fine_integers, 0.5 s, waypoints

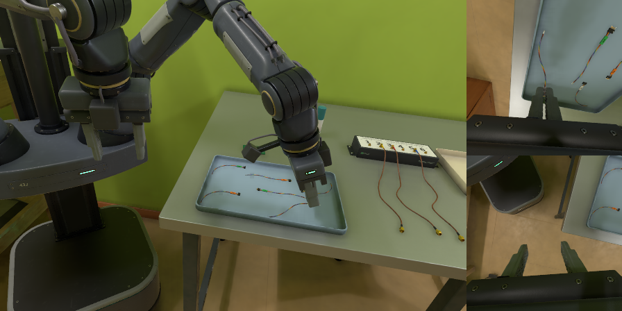R 458 105 154, -17 6 -98, 35 94 0, 54. L 599 425 52, 18 33 -93, -88 47 0, 4. Camera 899 42 416, -72 46 -53, 50 86 8
45824,10522,15368,-5248,-29113,-483,5428,59932,42505,5169,-14476,23950,2751,390

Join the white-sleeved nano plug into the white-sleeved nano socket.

49250,19718,12037,-13544,-22715,-3847,1288,56890,42462,2260,-16330,22974,3041,0
